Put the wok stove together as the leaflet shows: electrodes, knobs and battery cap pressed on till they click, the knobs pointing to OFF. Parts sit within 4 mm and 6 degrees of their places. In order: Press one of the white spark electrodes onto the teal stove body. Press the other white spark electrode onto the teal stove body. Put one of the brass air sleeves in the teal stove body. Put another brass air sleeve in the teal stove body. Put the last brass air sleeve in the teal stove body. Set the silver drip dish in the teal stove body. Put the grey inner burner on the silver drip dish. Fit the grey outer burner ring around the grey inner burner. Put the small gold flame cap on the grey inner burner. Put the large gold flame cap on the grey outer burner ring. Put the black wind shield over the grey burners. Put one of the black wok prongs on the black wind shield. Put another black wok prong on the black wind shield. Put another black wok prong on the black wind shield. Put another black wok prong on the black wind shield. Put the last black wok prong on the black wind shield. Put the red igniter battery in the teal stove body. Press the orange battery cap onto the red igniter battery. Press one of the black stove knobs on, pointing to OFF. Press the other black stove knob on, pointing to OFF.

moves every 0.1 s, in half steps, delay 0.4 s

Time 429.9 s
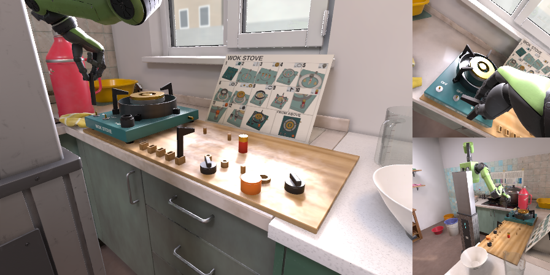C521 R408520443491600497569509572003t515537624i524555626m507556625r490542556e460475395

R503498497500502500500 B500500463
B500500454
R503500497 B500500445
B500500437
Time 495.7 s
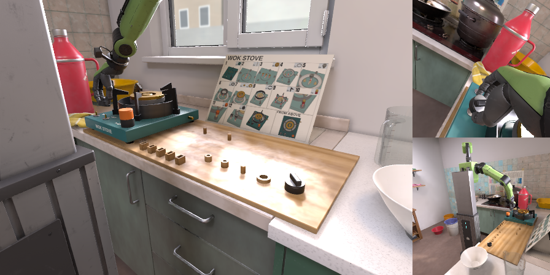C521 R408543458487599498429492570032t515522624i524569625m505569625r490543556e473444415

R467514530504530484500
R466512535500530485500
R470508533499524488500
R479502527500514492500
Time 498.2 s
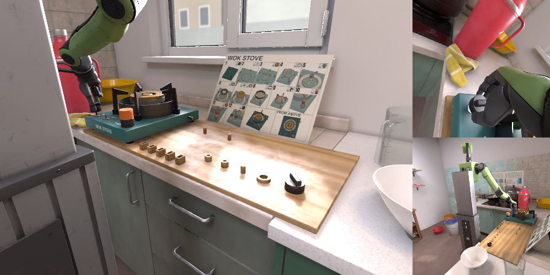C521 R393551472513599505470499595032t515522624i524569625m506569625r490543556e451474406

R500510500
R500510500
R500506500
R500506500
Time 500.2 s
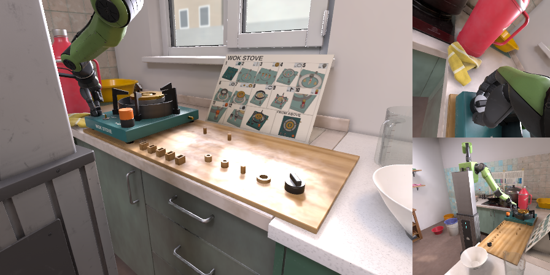C521 R393555471511599504470500595034t513521624i523569625m506570624r490543556e448476405

R501484502500506500500t502498501i500503501r500497507
R500474500500512500500i501502501m500501501r500498506
R501462498500516500500t501498501i501503501m500503501r500499504
R507452488501512498500i500503500r500500503
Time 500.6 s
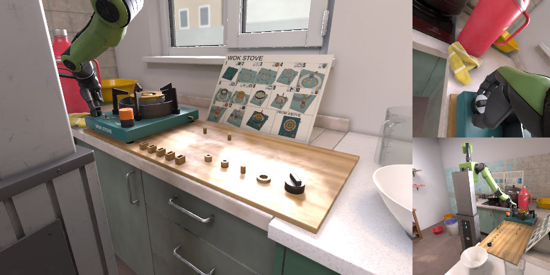C521 R393555471511599503470500596042t513517624i523574625m506575625r490543557e448476404

R516446477501508496500t500499500
R526454459499512496500
R531466450496516495500
R527478457496514495500
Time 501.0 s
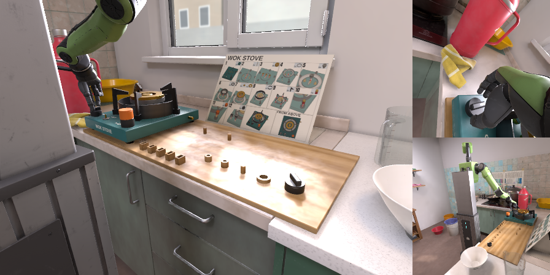C521 R393549471511599503478500598047t515515625i524577626m506578625r490540564e450474406

R517488472497508497500
R506496486498504499500
hold
hold
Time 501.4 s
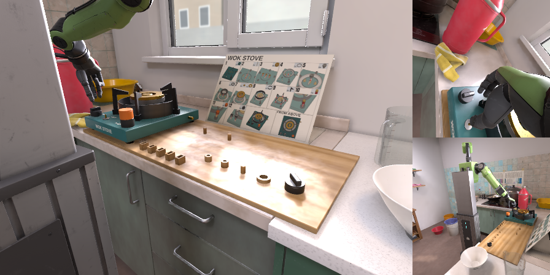C521 R399539462514599501489501599050t515514625i523579625m506580626r490540566e459467407

hold
R500500500500500500500 B500500502
B500500511
B500500525
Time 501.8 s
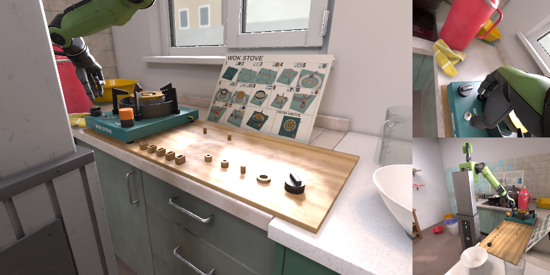C521 R401538459515599499491502600050t515514625i523579625m506580626r490540566e461466406

R496500501 B500500533
B500500529
B500500515
R504500499
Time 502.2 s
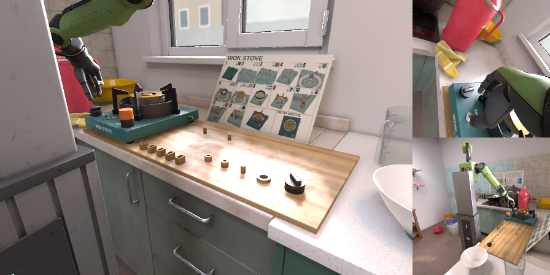C521 R398538459515599500489502599050t515514625i523579625m506580626r490540566e460466407

hold
hold
hold
hold
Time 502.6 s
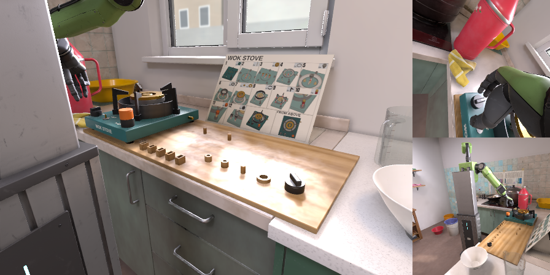C521 R388538459516599501482502598050t515514625i523579625m506580626r490540566e453466411

R511500495499504498500
R527500486499508498500
R551498475499516496500
R571498463498522494500
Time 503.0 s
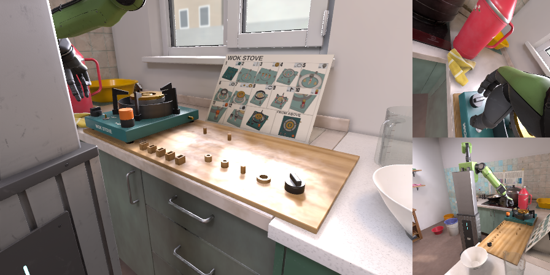C521 R389538459515599501483502598050t515514625i523579625m506580626r490540566e453466411

R583496454498526492500
R589496448499530490500
R591496445499532488500
R592498445501532487500
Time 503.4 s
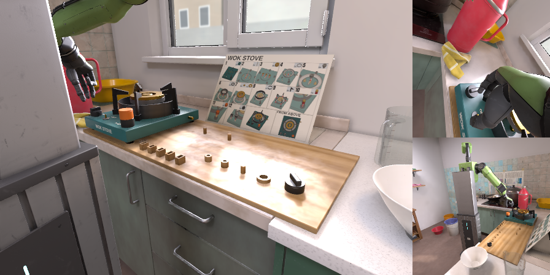C521 R397538455518598498492503600050t515514625i523579625m506580626r490540566e457463411

R593502447501532487500
R593506447501532487500
R594512450501532489500
R593518455504532491500
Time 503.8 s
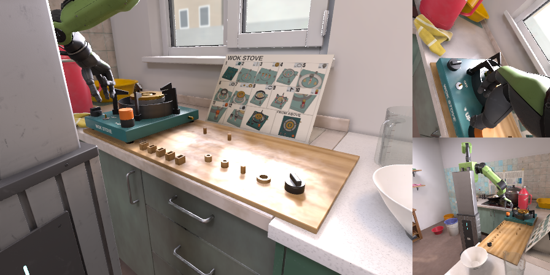C521 R417536444524597493514504599050t515514625i523579625m506580626r490540566e466454410

R594524459504532491500
R594530459502530491500
R595532461502528493500
R595534463503526495500
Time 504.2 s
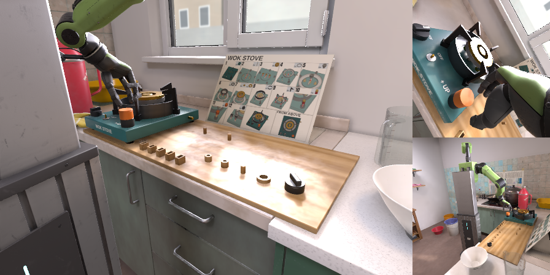C521 R438538432529595488538500592050t515514625i523579625m506580626r490540566e473448405

R593536463503524495500
R593536463503524495500
R593534463505524496500
R595532461505524496500
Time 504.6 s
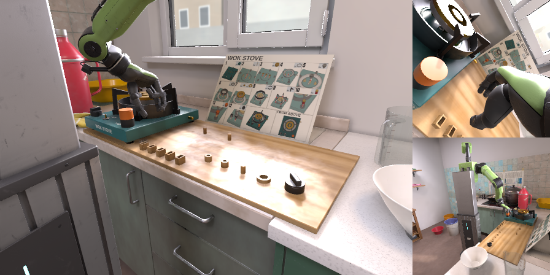C521 R459545424531594483558495582050t515514625i523579625m506580626r490540566e478446398

R594530459506522498500
R594530459506522498500
R594528457506522498500
R593526455508522498500
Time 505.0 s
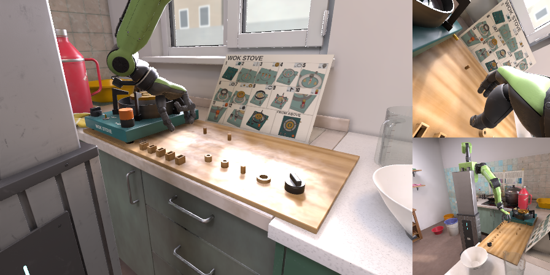C521 R480553415530593480572491569050t515514625i523579625m506580626r490540566e480446390

R593522453508522500500
R592520449509522502500
R590516443509522502500
R586512436509522504500
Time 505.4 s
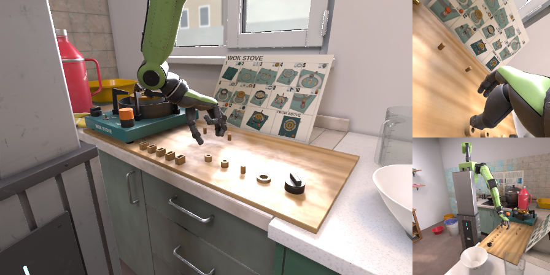C521 R498559407528594480581488557050t515514625i523579625m506580626r490540566e481447382

R579506428510522506500
R573500419509522510500
R562494412510522512500
R552488406508522512500
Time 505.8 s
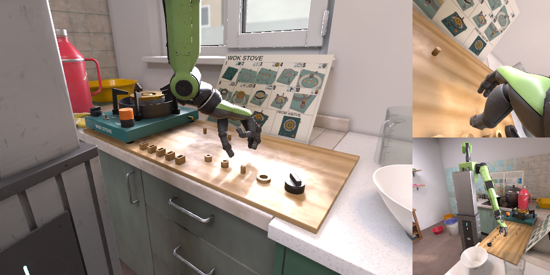C521 R519564396524595481590486542050t515514625i523579625m506580626r490540566e480450375

R538484408506520515500
R526482416506518515500
R514484438503514510500
R506488461502508506500
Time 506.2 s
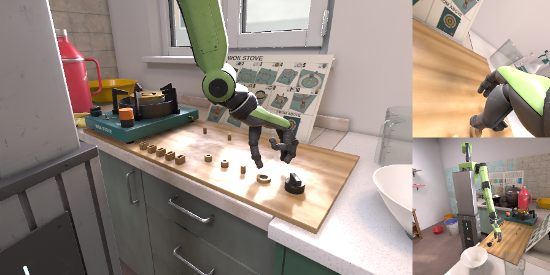C521 R534564378513598484596491525050t515514625i523579625m506580626r490540566e479452368

R501496481501504504500
hold
hold
hold
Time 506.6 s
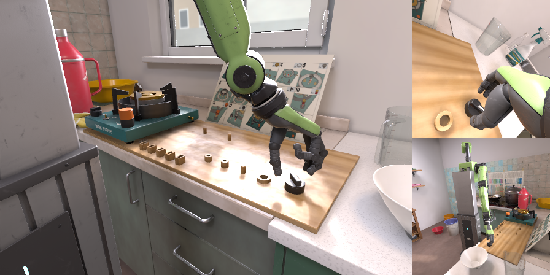C521 R540561361502599487599500511050t515514625i523579625m506580626r490540566e480449360

R506500490498500499500
R511502480496498499500
R512502468489494497500
R511500464484488494500
R504500499486482494500
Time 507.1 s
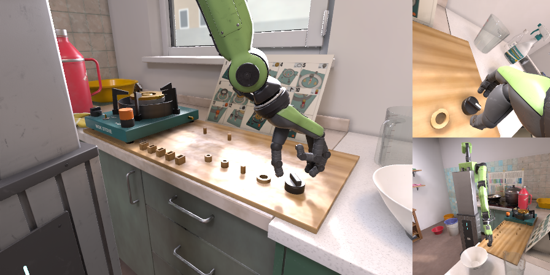C521 R540560359500599488600501509050t515514625i523579625m506580626r490540566e480449359

R492500540490480493500
R488496547495486495500
R492492531498492499500
R496496514
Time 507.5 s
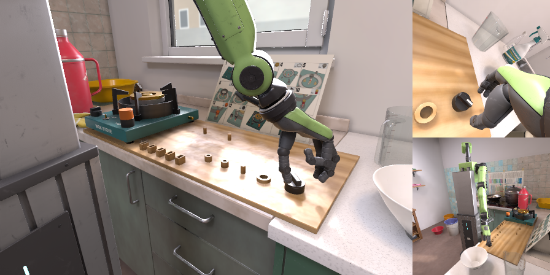C521 R543561353502598482599500513050t515514625i523579625m506580626r490540566e478452357

hold
R500500500500500500500
hold
hold
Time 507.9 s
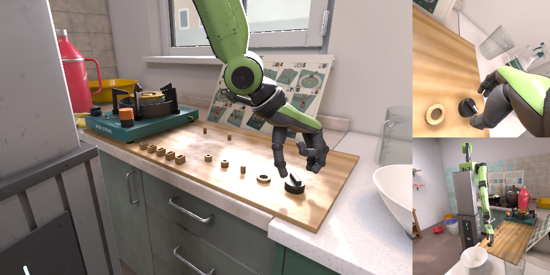C521 R542560360508597476597498525050t515514625i523579625m506580626r490540566e480449360

R500504500501500502500
R500510500501500504500
R500520500502500506500
R500530500502500506500
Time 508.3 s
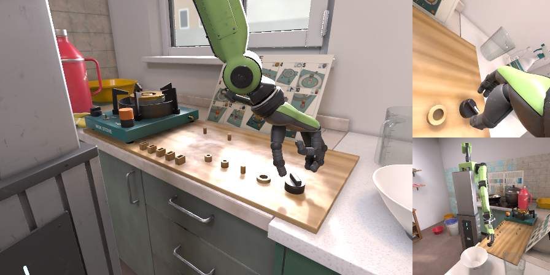C521 R542560360509597476597498525050t515514625i523579625m506580626r490540566e480449360

R500530500
R498524501t500505500i500496500m500495500
R499516498i500495500
R499508498t500506500i500495500m500495500
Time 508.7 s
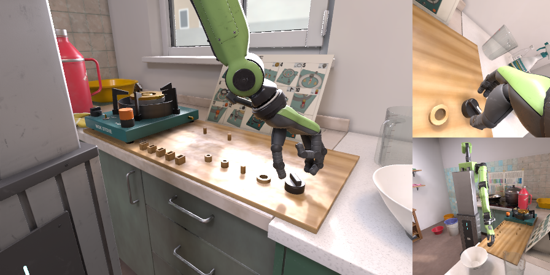C521 R542562360506597477597500525050t515514625i523579625m506580626r490540566e478452361

Rt500505500i500495500m500495500
Rt500505500i500495500m500495500
Rt500505500i500495500m500495500
Rt500501500i500499500m500499500
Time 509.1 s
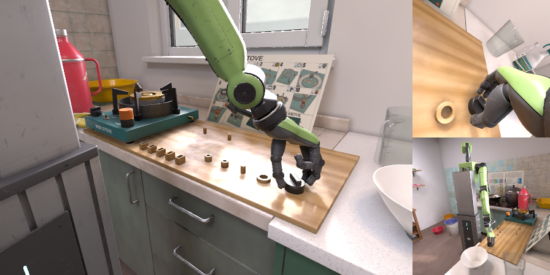C521 R541568360505597477597501525043t515518625i523576625m506576626r490540566e471463363

Rt501510498i500496499m500496498r500500499
Rt502519495i499492498m500492497r500500497
Rt502525493i499489497m500489496
R500498500t502523493r500500497
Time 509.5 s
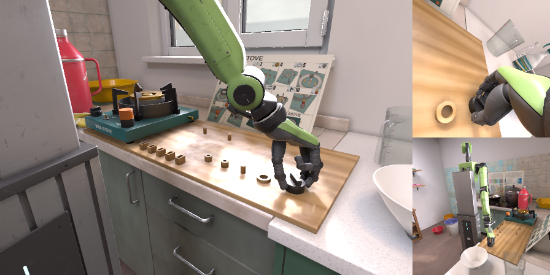C521 R541568360505597477597501525035t515521625i524571626m506571626r490540566e470464364

R501494502t502523493i499487497m500488496r500500497
R502484506501498504500
R499478511501494510500i498487497r500501497
R495480526501484516500
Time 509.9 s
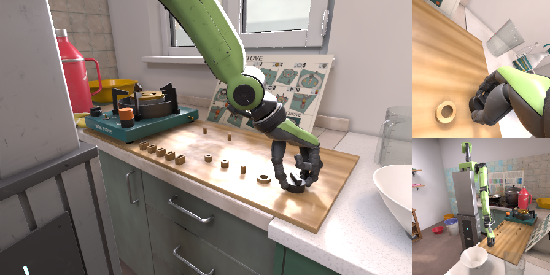C521 R541568360505597477597501525032t515524624i524571625m506571625r490540563e470464364

R490484544500478523500r500501497
R484486554501474527500
R480488560501472527500
R475490565500470523500r500501498
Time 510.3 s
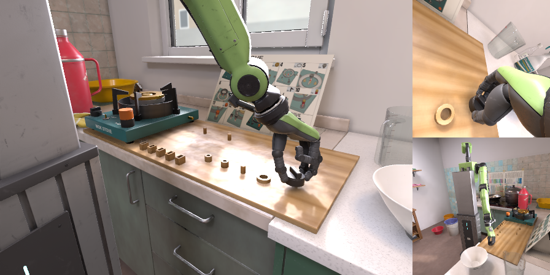C521 R541564362501597477596506529032t515524624i524571625m506571625r490541560e475457362

R473490568502470520500
R467494574502470520500
R461498582502468516500
R456500587501466512500
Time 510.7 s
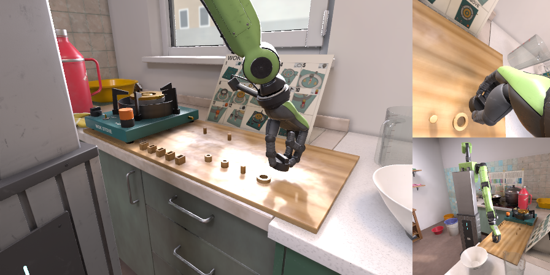C521 R537562375487596476585523547032t515524624i524571625m506571625r490542557e479452367

R451502591503466510500
R445506591503468503500
R442510589504472499500
R437512586505474495500
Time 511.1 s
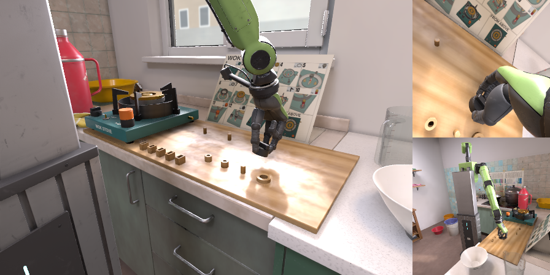C521 R529561391481595473567532566032t515524624i524571625m506571625r490542556e481450374

R432512584504476491500
R427508581504478486500
R424504576506478484500
R418498571506480484500
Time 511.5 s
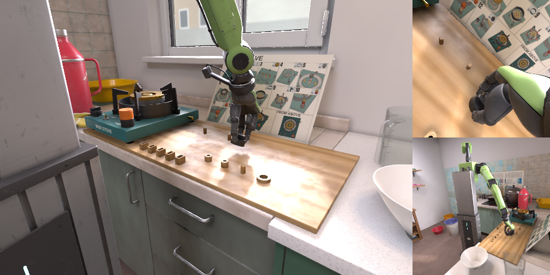C521 R518562408485595471551532579032t515524624i524571625m506571625r490542556e481447383

R412490564507482481500
R410482557507482479500
R408474551507482479500
R406464543507484479500
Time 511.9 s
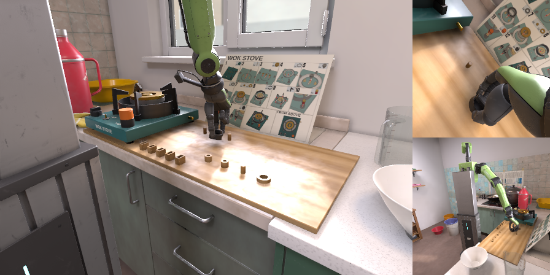C521 R501564428501596473538525589032t515524624i524571625m506571625r490542556e481444392

R407456532507484479500
R410450526507484479500
R412444519507484481500
R414438512507482481500
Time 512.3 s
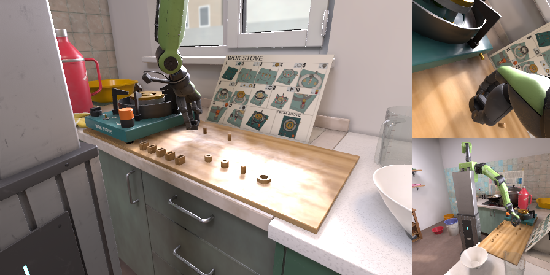C521 R482559440519596479528515595032t515524624i524571625m506571625r490542556e479441402

R419434506505480482500
R420430504506478484500
R421432501504476486500
R421440501501472489500
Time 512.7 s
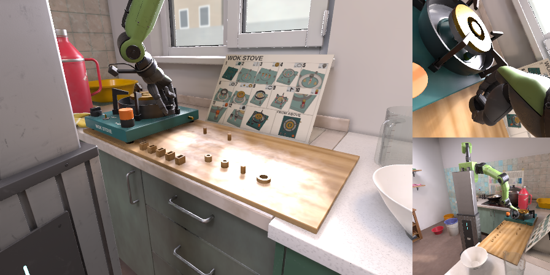C521 R462547446536593488518506598032t515524624i524571625m506571625r490542556e476437411

R423450505498466492500
R429468508493464496500
R438486507490466501500
R444500509488466503500
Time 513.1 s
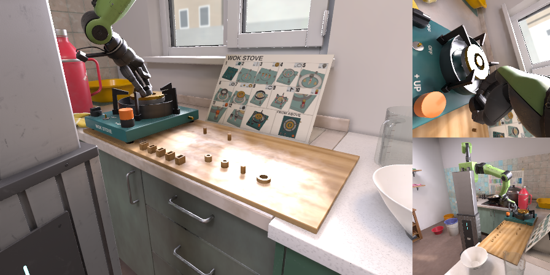C521 R445532447547588498501502600032t515524624i524571625m506571625r490542556e471432421

R449510512487466506500
R454518515488466508500
R457522516486466508500
R459526518486466510500
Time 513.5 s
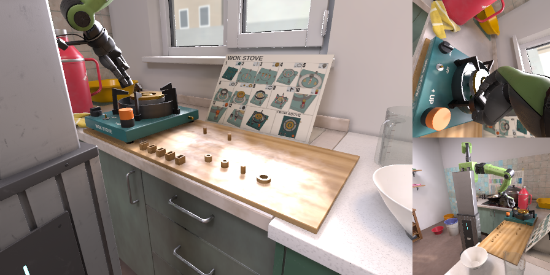C521 R430526449548587506475507596032t515524624i524571625m506571625r490542556e466428429

R464530519489468512500
R466534520491468513500
R468536519492466515500
R471540521494466516500
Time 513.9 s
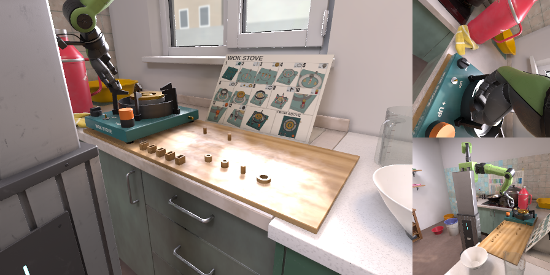C521 R420530453542590509450515585032t515524624i524571625m506571625r490542556e463427432

R472542518499468517500
R473542514501472518500
R476540509503476518500
R482532503504482513500
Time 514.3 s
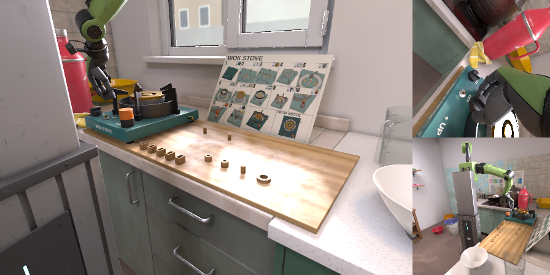C521 R413538457531594511429516569032t515524624i524571625m506571625r490542556e464432429

R487522499503490510500
R494510500502496506500
hold
hold
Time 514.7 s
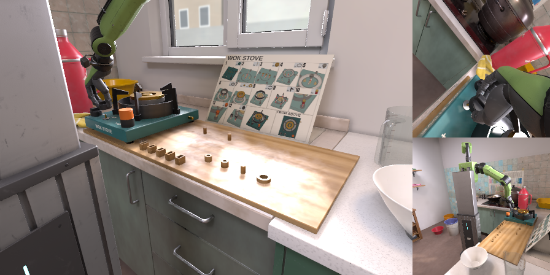C521 R407547460517597516415506553032t515524624i524571625m506571625r490542556e466443420

hold
hold
R498500501500502500500
R499502504500506500500
R499506504501506502500
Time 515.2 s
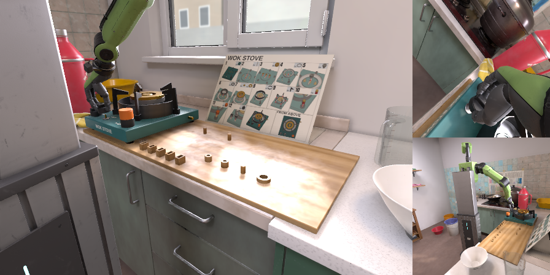C521 R406549460513598517414503550032t515524624i524571625m506571625r490542556e466448417

R501508502501504502500
R502508501501504502500
R502510499
R499510498
R498510499
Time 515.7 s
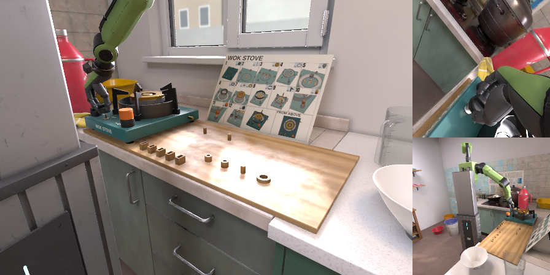C521 R406549460513598517415502553032t515524624i524571625m506571625r490542556e466449416

R500512500501500502500
R501500502500500500500
hold
hold
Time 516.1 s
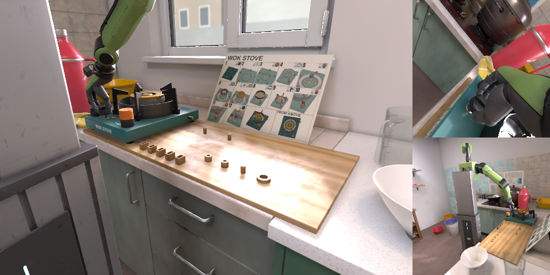C521 R406551460513598517416501554031t515524624i524570625m506570625r490542556e465451414

hold
hold
hold
hold
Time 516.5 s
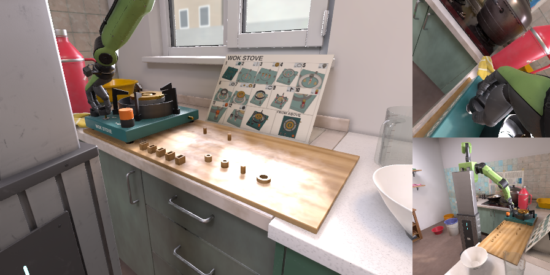C521 R406551461513598517416501554032t514523624i524570625m506570625r490542556e465451414

R502504499
R501506498
R503508497
R504512499t505524494m500489497r500501500
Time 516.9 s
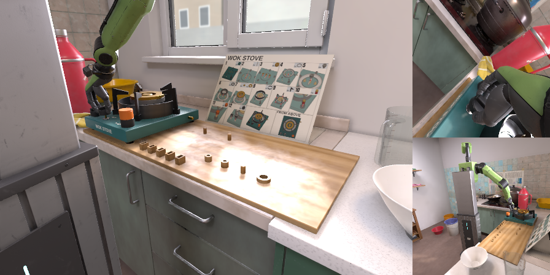C521 R406551461513598517416501554032t514523624i524570625m506570625r490542556e465451414

R506514498501500502500
R501500502500500500500
Rt504524494i499489498
hold
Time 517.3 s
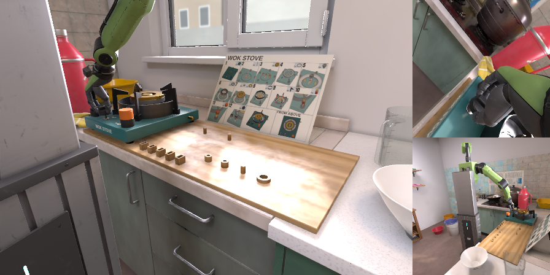C521 R406551460512598517416501554031t513523624i524570625m506570625r490542556e465452414

R502502499
hold
hold
R502504501
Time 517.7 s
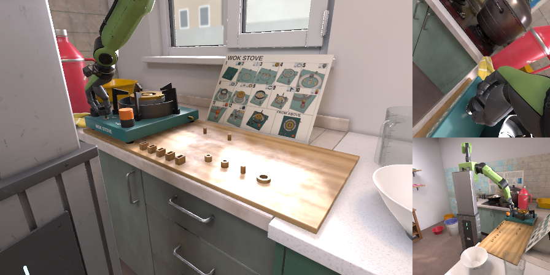C521 R406551461512598517416501554031t515523624i524570625m506570625r490543556e465452414

hold
R504500501500498500500
R502498501500496500500t502523493i498488497
hold
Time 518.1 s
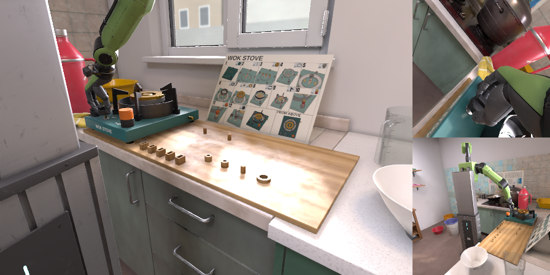C521 R406551461512598517416501554031t514524624i524570626m506570625r490543556e465451414

R500498500
hold
hold
hold
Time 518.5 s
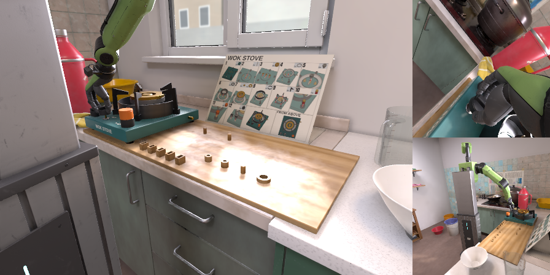C521 R406551461512598517415501553031t514524624i524570626m506570626r490543556e465451415

hold
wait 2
R499498498t501523494m500488496
hold
hold
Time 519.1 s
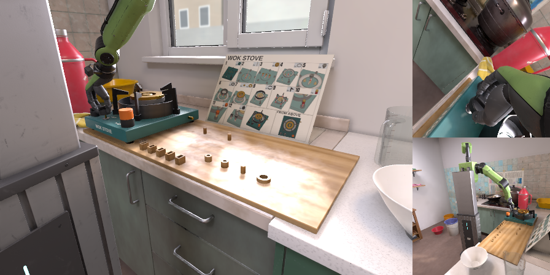C521 R406551461512598517415501552031t514524624i524570626m506570626r490543556e466450415

hold
R501500498498502501500
R504500493496504501500
R506500492495506504500
R507502494495508504500
